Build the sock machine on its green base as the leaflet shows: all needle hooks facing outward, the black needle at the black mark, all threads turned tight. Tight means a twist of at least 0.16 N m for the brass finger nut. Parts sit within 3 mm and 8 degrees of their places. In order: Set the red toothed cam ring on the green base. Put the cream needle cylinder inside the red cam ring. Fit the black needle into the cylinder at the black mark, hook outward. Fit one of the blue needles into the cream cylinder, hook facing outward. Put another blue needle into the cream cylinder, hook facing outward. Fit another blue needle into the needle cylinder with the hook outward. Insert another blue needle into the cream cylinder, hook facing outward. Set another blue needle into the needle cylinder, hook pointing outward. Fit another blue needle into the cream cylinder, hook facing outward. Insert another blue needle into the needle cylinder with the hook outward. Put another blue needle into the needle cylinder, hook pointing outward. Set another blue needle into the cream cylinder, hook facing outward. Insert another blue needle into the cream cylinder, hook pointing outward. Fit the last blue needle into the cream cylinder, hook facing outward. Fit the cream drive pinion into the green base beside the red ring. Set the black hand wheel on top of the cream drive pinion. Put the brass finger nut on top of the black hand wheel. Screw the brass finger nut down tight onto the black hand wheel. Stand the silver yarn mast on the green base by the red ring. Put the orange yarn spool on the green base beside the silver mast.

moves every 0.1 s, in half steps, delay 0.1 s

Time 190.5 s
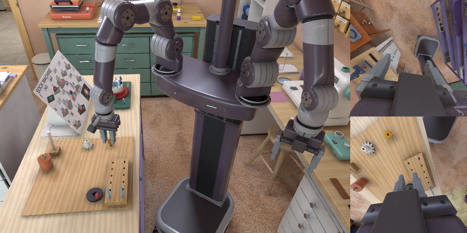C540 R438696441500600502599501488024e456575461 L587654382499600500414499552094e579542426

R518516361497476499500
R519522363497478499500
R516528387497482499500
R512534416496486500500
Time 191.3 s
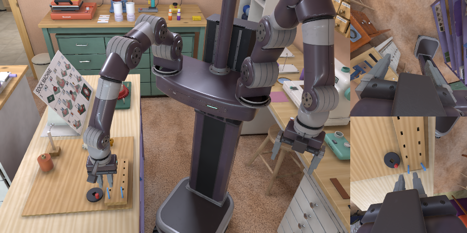C540 R443706399500600501599500512024e461596439 L587654382499600500414499551094e579542426

hold
hold
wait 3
R500498504
R498498505
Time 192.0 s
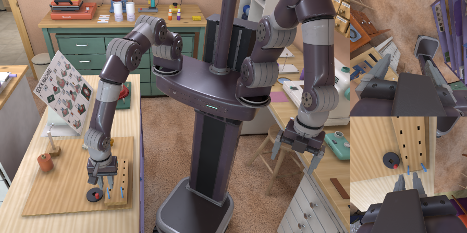C540 R443708399500600500599500512024e461597439 L587654382499600500414499551094e579542426

hold
hold
R501502502
R501516502
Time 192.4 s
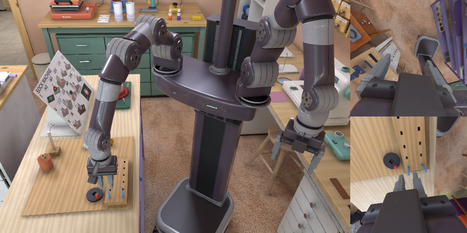C540 R443708400500600500599500512024e461597439 L587654382499600500414499551094e579542426

R499532503
R499536503
R498528501
R499514503
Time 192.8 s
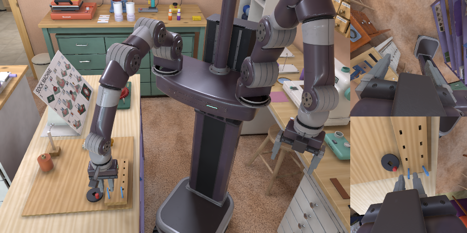C540 R443713400500600500599500512024e461602438 L587654382499600500414499551094e579542426

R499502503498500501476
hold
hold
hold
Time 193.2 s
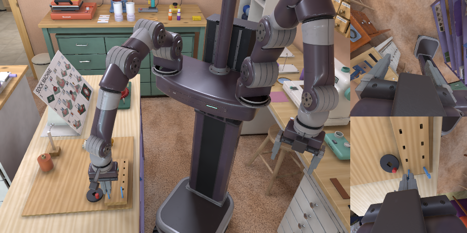C540 R443715400500600500599500512004e460603438 L587654382499600500414499551094e579542426

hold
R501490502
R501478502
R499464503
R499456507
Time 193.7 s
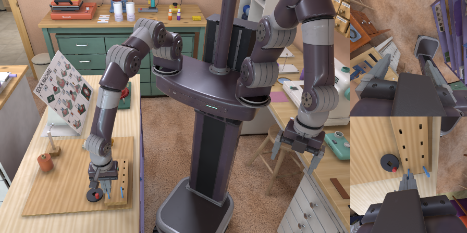C540 R443713400500600500599500512004e461601438 L587654382499600500414499551094e579542426

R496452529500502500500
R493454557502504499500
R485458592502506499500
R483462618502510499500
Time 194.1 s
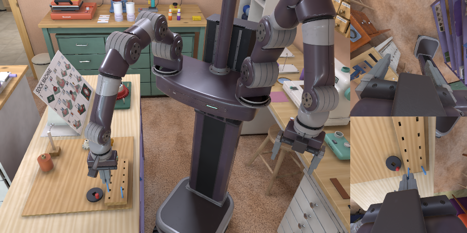C540 R442704405500600499599500510005e461591443 L587654382499600500414499551094e579542426

R481468632502512499500
R480474635502510499500
R481476637502510499500
R481478637502510499500e483462578
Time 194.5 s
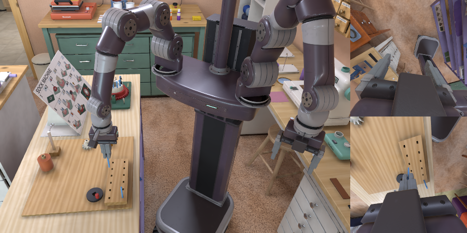C540 R438697431500600499600500503004e457578457 L587654383499600500414499551094e579542426

R483480636503512501500e484468580
R481482637504512500500e483472582
R482482639504512500500
R482484639503510501500
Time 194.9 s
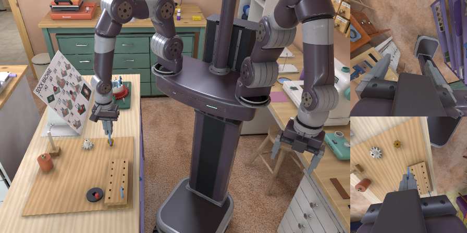C540 R434693459500600499600500495004e453571474 L587654382499600500414499551094e579542426

R481484637503510501500
R482484639504512498500
R482486639504512498500
R482486639504510500500
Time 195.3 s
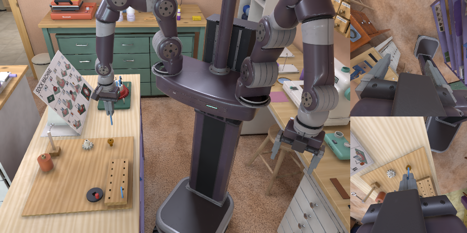C540 R431690487500600498599500487004e450566493 L587654383499600500414499551094e579543426

R482486639504510500500
R482486639504512500500
R483486640504512500500
R483486638504510500500
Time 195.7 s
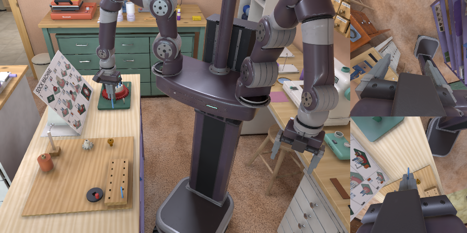C540 R427687515500600498598500480004e450565512 L587654383499600500414499551094e579543426

R482486639504510498500
R482486639504512498500
R482486639503512501500
R482486639503510501500
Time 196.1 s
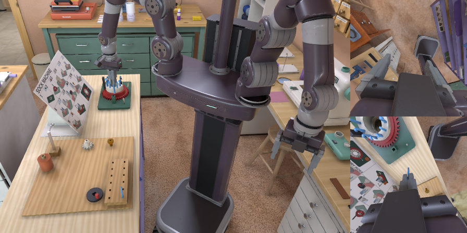C540 R423684543500600499596499472004e451566528 L587654383499600500414499551094e579543426

R482490639504510498500
R483496636504512498500
R484510633503512501500
R485528623503510501500
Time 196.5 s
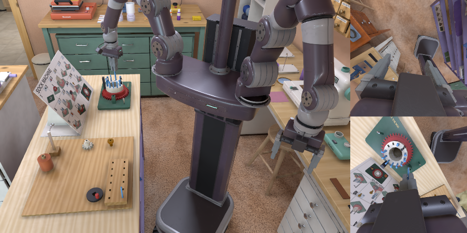C540 R419682572501600499593499464004e451572542 L587654383499600500414499551094e579543426

R490548592503506501500
R494562555503504501500
R496554524
R499536507
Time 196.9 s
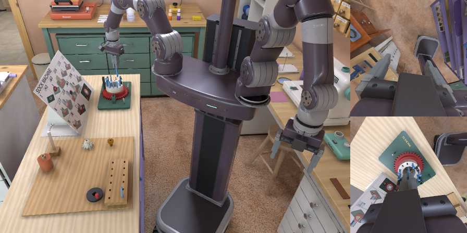C540 R417691591500600499591499460004e449586555 L587654383499600500414499551094e579543426

R502516499
hold
hold
hold
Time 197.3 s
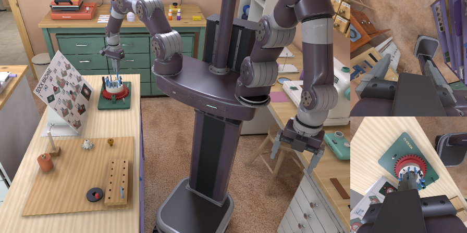C540 R417696592500600500591500459004e448590556 L587654383499600500414499551094e579543426

hold
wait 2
R500498496
R502498495
hold
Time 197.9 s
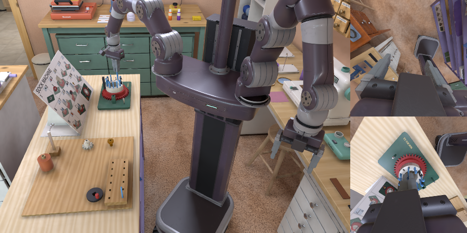C540 R417696592500600499591500459004e448590556 L587654383499600500414499551094e579543426

hold
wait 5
R500500500
R500502500
R502506499
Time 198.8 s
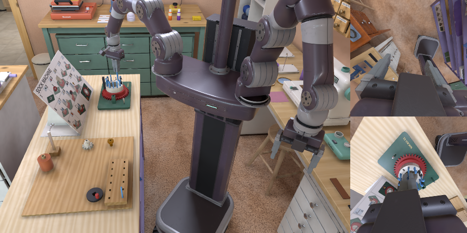C540 R417696592500600499591500459004e448590556 L587654383499600500414499551094e579543426

R501508497
R501510497
R502508499
R501510497
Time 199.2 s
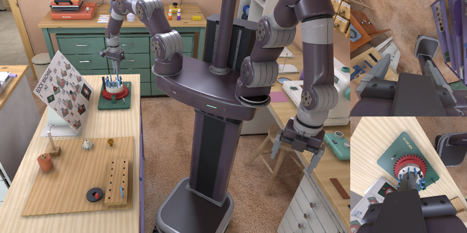C540 R417698592500600499591500459004e448591556 L587654383499600500414499551094e579542426

R499510498
R499510498
R502508499
R502508499
